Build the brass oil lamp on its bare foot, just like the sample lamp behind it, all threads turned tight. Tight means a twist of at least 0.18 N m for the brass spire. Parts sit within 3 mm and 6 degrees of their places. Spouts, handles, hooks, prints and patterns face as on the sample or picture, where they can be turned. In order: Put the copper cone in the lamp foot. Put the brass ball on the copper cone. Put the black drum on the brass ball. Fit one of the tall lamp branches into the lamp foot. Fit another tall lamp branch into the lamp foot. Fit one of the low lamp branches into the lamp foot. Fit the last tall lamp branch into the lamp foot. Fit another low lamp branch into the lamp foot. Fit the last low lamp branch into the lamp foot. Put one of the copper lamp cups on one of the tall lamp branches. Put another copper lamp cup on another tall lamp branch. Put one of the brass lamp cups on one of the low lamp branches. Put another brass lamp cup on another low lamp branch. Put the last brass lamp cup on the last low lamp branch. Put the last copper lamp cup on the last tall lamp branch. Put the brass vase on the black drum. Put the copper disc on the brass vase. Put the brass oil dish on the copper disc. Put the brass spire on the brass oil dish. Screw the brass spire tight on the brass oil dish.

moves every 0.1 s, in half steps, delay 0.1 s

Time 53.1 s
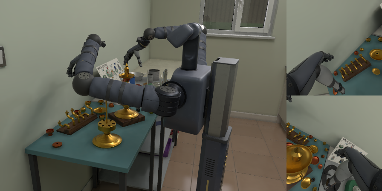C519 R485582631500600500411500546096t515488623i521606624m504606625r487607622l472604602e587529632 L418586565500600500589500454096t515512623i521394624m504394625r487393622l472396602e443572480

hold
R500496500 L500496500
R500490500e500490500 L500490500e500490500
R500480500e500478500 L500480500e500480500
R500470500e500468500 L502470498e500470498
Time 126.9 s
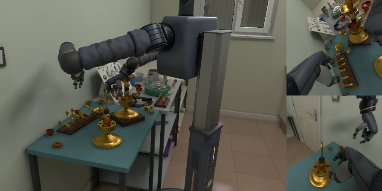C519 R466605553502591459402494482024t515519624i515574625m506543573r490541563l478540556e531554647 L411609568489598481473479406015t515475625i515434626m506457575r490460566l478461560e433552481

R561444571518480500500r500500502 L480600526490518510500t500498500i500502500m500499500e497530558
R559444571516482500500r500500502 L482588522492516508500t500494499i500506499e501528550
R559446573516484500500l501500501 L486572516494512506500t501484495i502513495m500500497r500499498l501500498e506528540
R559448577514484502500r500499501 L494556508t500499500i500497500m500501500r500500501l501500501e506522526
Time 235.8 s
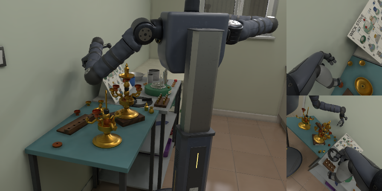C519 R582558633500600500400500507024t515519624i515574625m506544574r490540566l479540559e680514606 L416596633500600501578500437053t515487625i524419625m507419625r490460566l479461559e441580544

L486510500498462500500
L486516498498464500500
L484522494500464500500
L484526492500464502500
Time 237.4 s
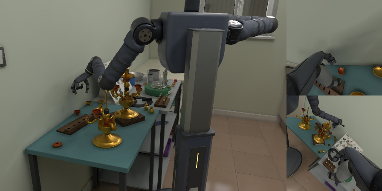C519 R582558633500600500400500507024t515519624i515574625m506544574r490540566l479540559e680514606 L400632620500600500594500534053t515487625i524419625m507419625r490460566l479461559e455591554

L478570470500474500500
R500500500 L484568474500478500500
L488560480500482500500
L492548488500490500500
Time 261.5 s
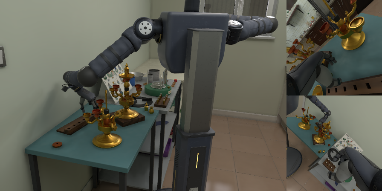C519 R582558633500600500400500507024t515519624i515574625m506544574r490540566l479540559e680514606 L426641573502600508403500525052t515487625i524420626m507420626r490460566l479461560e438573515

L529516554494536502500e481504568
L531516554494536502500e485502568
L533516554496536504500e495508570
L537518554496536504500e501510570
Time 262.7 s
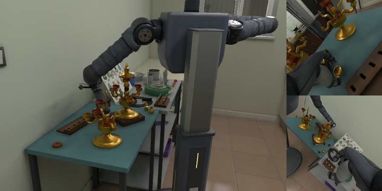C519 R582558633500600500400500507024t515519624i515574625m506544574r490540566l479540559e680514606 L439653594500600500426500568052t515487625i524420626m507420626r490460566l479461560e438577544

L502510502
L502520502
L502524502
L500520502
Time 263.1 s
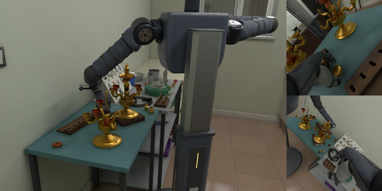C519 R582558633500600500400500507024t515519624i515574625m506544574r490540566l479540559e680514606 L440657595500600500426500567052t515487625i524420626m507420626r490460566l479461560e439579545

L500512500
L500504500500500502500
hold
Lt500496500i500505500m500505500
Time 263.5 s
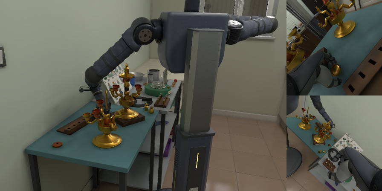C519 R582558633500600500400500507024t515519624i515574625m506544574r490540566l479540559e680514606 L440658595499600500426499567052t515487625i524420626m507420626r490460566l479461560e440579545

Lt500495500i500506500m500506500
Lt500495500i500506500m500506500
Lt500495500i500507500m500506500
Lt500496500i500507500m500506500
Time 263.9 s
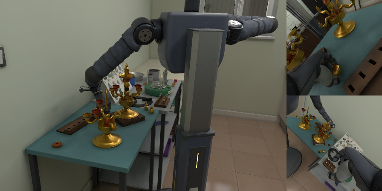C519 R582558633500600500400500507024t515519624i515574625m506544574r490540566l479540559e680514606 L440658595499600500426499567039t515482625i524427626m507427626r490460566l479461560e440579545

Lt500495500i500507500m500506500
Lt500500499i499502499m500506499
Lt500495499i499504499m500502499
Lt501488498i499506498m500503498r500500498l500499498
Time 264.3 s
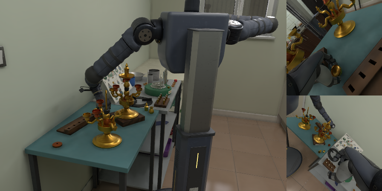C519 R582558633500600500400500507024t515519624i515574625m506544574r490540566l479540559e680514606 L440658595499600500426499567036t515482624i524431626m507432626r490460566l479461560e440579545

Lt501482497i499508498m499505498r500500497l501500497
Li499509498m499506498r500500497l501499497
Lr500500497l501499497
Lt502484497r500500497
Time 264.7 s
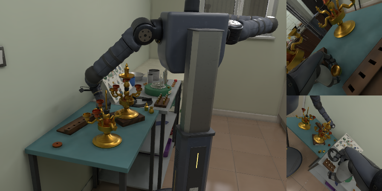C519 R582558633500600500400500507024t515519624i515574625m506544574r490540566l479540559e680514606 L440658595499600500426499567034t514480624i524431626m506431625r490460562l479460555e440579545

Lm500506498r500500497l500500498
hold
R502502502 L500496500r500500497l500500498
R506508508 L500486500
R512518516 L498474502500498500500
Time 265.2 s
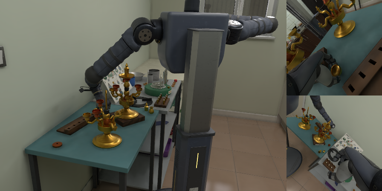C519 R582559634500600500400500507024t515519624i515574625m506544574r490540566l479540559e680515605 L440657595499600500426499567034t514480624i524431626m506431625r490460558l479460553e439579545

R520534530 L494464512500494500500r500499498l500499498
R528548544500502500500 L490462528500488500500
R533558556 L485472554500478500500
R537564562500502500500 L483482572498470498500r499498499l500499500
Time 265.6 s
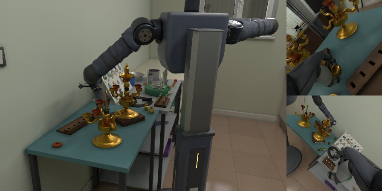C519 R588569643500600500400500507024t515519624i515574625m506544574r490540566l479540559e680518605 L437650601499600500420499560034t514480624i524431626m506431625r491459557l478459551e438577548

R537566562 L491482580500466498500
R537566562502502500500 L501476578500466500500
R539566560 L511468572500464502500
R537564558500502500500e488512516 L517464570500464502500
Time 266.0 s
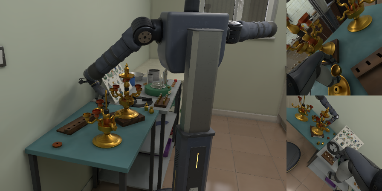C519 R595581655500600500400500509024t515519624i515574625m506544574r490540566l479540559e679522607 L437646616500600499409500541034t514480624i524431626m506431625r490458556l478458551e442577561

R535560554500502500500e488510520 L525462566502464500500
R531554550e488510520 L531460564502464500500
R524540536 L535456562500464500500
R514524524 L537454560500464500500
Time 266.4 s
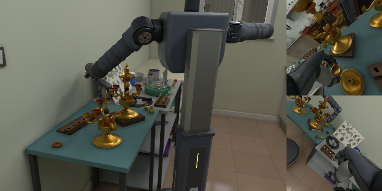C519 R602594666500600499400500510024t515519624i515574625m506544574r490540566l479540559e677524611 L442638630500600500401500515034t514480624i524431626m506431625r490458556l478458551e444577566

R506510510502502500500 L541452558502466500500
L545450557502464500500
L549448555500464500500
L551448555500464498500
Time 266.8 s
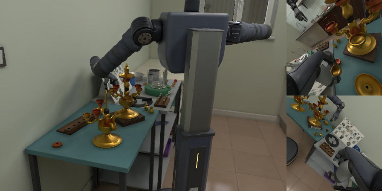C519 R603596668500600500401500510024t515519624i515574625m506544574r490540566l479540559e676525611 L452627643500600500401500488034t514480624i524431626m506431625r490458556l478458551e447578569

R500500500 L551450553500466498500
L547454547500470500500
L536464534500476500500
L524476522502484500500
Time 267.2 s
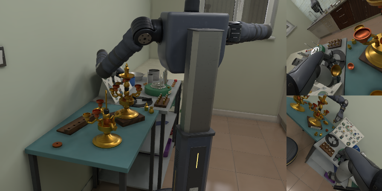C519 R603596668500600500401500510024t515519624i515574625m506544574r490540566l479540559e676525611 L463617654500600500407500464034t514480624i524431626m506431625r490458556l478458551e450579572

L512488510
L504496502500498500500
hold
hold
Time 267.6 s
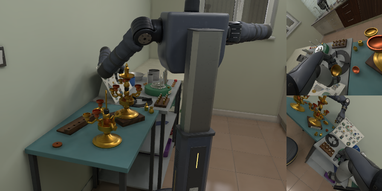C519 R603596668500600500401500510024t515519624i515574625m506544574r490540566l479540559e676525611 L464615655500600500408500460034t514480624i524431626m506431625r490458556l478458551e450579573

hold
B500500504
B500500511
B501500519
B502500527
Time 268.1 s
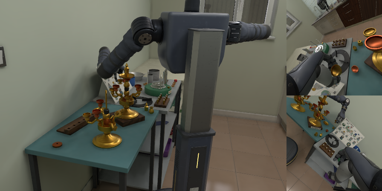C519 R598596670500600500400500507024t515519624i515574625m506544574r490540566l479540559e674525615 L460615652500600500410500457034t514480624i524431626m506431625r490458556l478458551e449579570

R496500500 L496502498 B502500534
B502500542
B502500548
L498498498 B502500554
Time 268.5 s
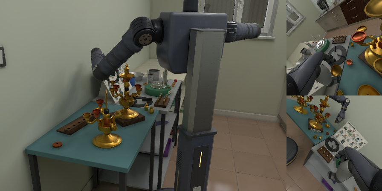C519 R582596674500600500400500496024t515519624i515574625m506544574r490540566l479540559e663525629 L447615641500600500415500447034t514480624i524431626m506431625r490458556l478458551e445579557

R498498500 B502500560
B503500565
R498500500500498500500 B503500570
B503500574
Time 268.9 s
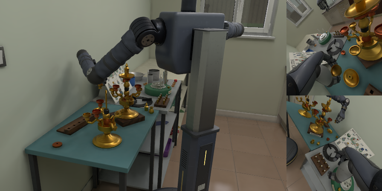C519 R554596677500600500403500476024t515519624i515574625m506544574r490540566l479540559e642525648 L428615619500600500427500432034t514480624i524431626m506431625r490458556l478458551e442579536

B504500578
R500498498 B504500580
B504500582
L500500498 B504500584
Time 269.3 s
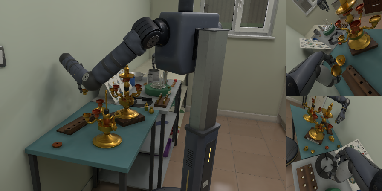C519 R520596674500600500411500454024t515519624i515574625m506544574r490540566l479540559e612525666 L411615587500600500445500417034t514480624i524431626m506431625r490458556l478458551e444579510

B504500585
B503500585
B503500584
B504500583
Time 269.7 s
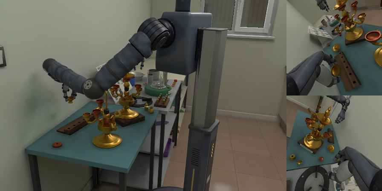C519 R481596659500600500428500431024t515519624i515574625m506544574r490540566l479540559e576525677 L401615544500600500470500405034t514480624i524431626m506431625r490458556l478458551e453579483

B504500581
B504500578
B504500573
B503500569
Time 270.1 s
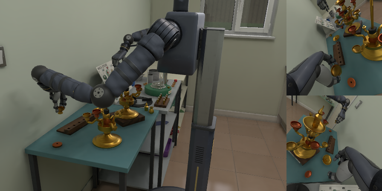C519 R454596639500600500446500416024t515519624i515574625m506544574r490540566l479540559e542525678 L402615510500600500493500400034t514480624i524431626m506431625r490458556l478458551e467579462

B503500564
Lt503484497i498510498r500499500 B503500559
L500498502 B503500553
B502500547
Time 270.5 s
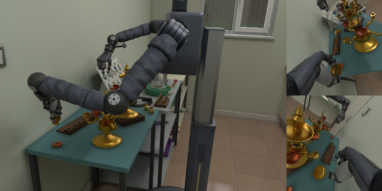C519 R439596623500600500459500409024t515519624i515574625m506544574r490540566l479540559e516525674 L407615487500600500508500400034t515480624i524431626m506432625r490457556l478458551e481579448

B502500539
R502500502 B501500532
L502498502 B501500525
B501500518
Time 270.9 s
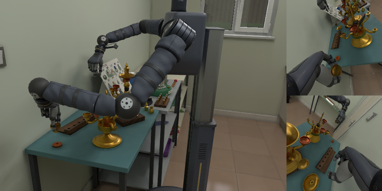C519 R430596611500600500469500405024t515519624i515574625m506544574r490540566l479540559e502525670 L412615472500600500518500402034t515480624i523431626m506432625r490457556l478458551e490579441

R502500504500502500500 L500498504 B501500509
hold
hold
hold
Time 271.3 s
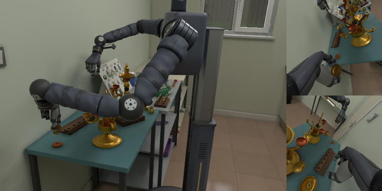C519 R429596609500600500470500405024t515519624i515574625m506544574r490540566l479540559e499525669 L413615471500600500520500402034t515480624i523431626m506432625r490457556l478458551e491579440

hold
Lt501484497m501505499
hold
hold
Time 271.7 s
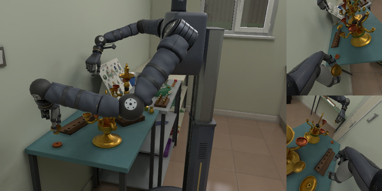C519 R429596609500600500469500405024t515519624i515574625m506544574r490540566l479540559e500525669 L413615471500600500520500402034t515480624i524431626m507431626r490457556l478458551e491579440

L506490512500506500500
L510478526500512500500
L516462544500522500500
L523452560500530500500
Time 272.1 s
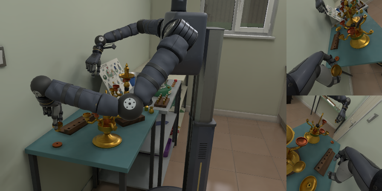C519 R429596609500600500469500405024t515519624i515574625m506544574r490540566l479540559e500525669 L416609478500600500508500400034t515480624i524431626m507431626r490457556l478458551e490579441

L527446570500534500500
L529444574500536500500
L531446576500538500500e466476512
L533450576500538498500e464462498
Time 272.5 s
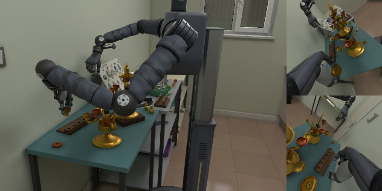C519 R429596609500600500469500405024t515519624i515574625m506544574r490540566l479540559e500525669 L422598494499600500480499402034t515480624i524431626m507431626r490457556l478458551e484576445

L533456572500538498500e462458500
L535460570500538500500e462464510
L535464572500538500500e464466516
L537468572502538498500e462462518
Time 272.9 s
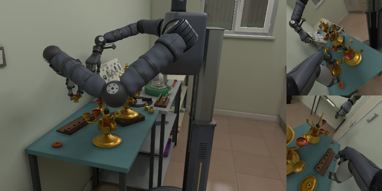C519 R429596609500600500470500405024t515519624i515574625m506544574r490540566l479540559e500525669 L429591507499600499457499410034t515480624i524431626m507431626r490457556l478458551e476568446

L537474570502538498500e464466524
L539480566500538500500e466470530
L541488566500538500500e470474536
L541494566500538500500e470474538
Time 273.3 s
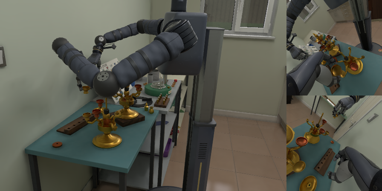C519 R429596609500600500470500405024t515519624i515574625m506544574r490540566l479540559e500525669 L438586524500600499430499428034t515480624i524431626m507431626r490457556l478458551e468561452

L543502564500538498500e474480542
L545508563502538498500e479492548
L547518561502538500500e485498550
L549528557500538500500e485494548
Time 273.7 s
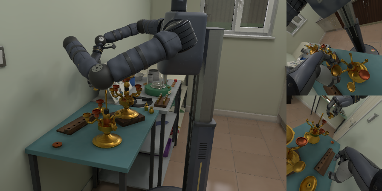C519 R429596609500600500470500405024t515519624i515574625m506544574r490540566l479540559e500525669 L448589537500600499413499451034t515480624i524431626m507431626r490457556l478458551e463558462

L551540553500538500500e484488544
L553552551500538500500e488494544
L555566547500536500500e497512548
L556574543502536500500
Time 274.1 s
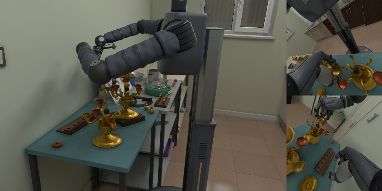C519 R429596609500600500469500405024t515519624i515574625m506544574r490540566l479540559e500525669 L458599547499600499404499474034t515480624i524431626m507431626r490457556l478458551e461558472

L554580535502532500500
L548578527500526500500
L532566514500518500500
L516550506500510500500
